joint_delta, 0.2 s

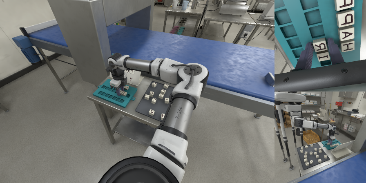R joints 34 101 -99 96 -81 79 -5, 762 125 28, 1 1 -100, 91 -41 1, 33. Torso joints 606. Base. Head 2 46. Camera 251 2 559, 70 2 -72, 3 -100 0

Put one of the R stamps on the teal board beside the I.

R500500500500500500500507 B500500500
